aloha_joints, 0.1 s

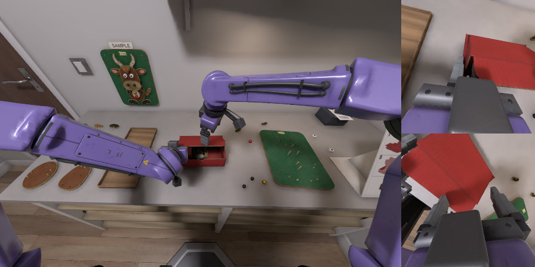R joints 140 18 57 98 -32 -81 24, 501 -41 202, 24 1 -97, 86 -47 20, 94. L joints 146 21 42 136 -106 -67 141, 485 94 124, 79 0 -62, 0 -100 0, 22. Torso joints 644. Base. Head 0 45. Camera 132 0 563, 71 0 -71, 0 -100 0
[2.540, 0.373, 0.740, 2.367, -1.852, -1.165, 2.468, 0.23, 2.451, 0.318, 0.986, 1.707, -0.567, -1.412, 0.413, 1.00, 0.644, 0.000, 0.000, 0.000, 0.000, 0.786]

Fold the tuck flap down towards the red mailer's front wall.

[2.673, 0.523, 0.715, 2.439, -1.711, -1.081, 2.177, 0.23, 2.451, 0.313, 0.987, 1.705, -0.568, -1.412, 0.415, 1.00, 0.644, 0.000, 0.000, 0.000, 0.000, 0.786]
